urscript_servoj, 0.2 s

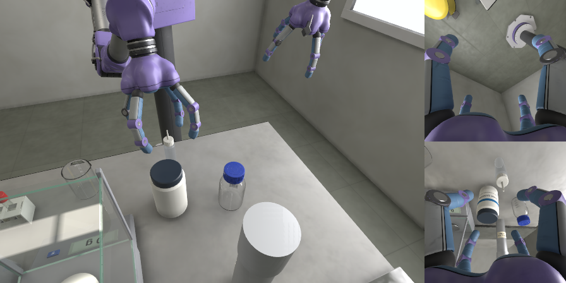R joints 50 21 79 67 -139 18, 748 -447 1100, 36 -8 -93, 82 50 28, 131, tips 0 -75 179, 75 0 179, 0 75 179, -75 0 179. L joints 91 -11 10 106 162 -170, 720 127 1144, -28 8 -96, -31 -95 1, 195, tips 0 110 179, 110 0 179, 0 -110 179, -110 0 179. Camera 1144 -656 1475, -53 50 -68, 67 74 2
servoj([0.8711, 0.3585, 1.3865, 1.1774, -2.4263, 0.3108]) # right
rq_move(84) # right
set_thumb([0.000, -0.075, 0.179]) # right
set_index([0.075, 0.000, 0.179]) # right
set_middle([0.000, 0.075, 0.179]) # right
set_ring([-0.075, 0.000, 0.179]) # right
servoj([1.5864, -0.2007, 0.1772, 1.8460, 2.8337, -2.9667]) # left
rq_move(0) # left
set_thumb([0.000, 0.110, 0.179]) # left
set_index([0.110, 0.000, 0.179]) # left
set_middle([0.000, -0.110, 0.179]) # left
set_ring([-0.110, 0.000, 0.179]) # left

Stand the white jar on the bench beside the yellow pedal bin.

servoj([1.0059, 0.3342, 1.1427, 1.0667, -2.3655, 0.2037]) # right
rq_move(83) # right
set_thumb([0.000, -0.076, 0.179]) # right
set_index([0.076, 0.000, 0.179]) # right
set_middle([0.000, 0.076, 0.179]) # right
servoj([1.5873, -0.2000, 0.1748, 1.8482, 2.8327, -2.9657]) # left
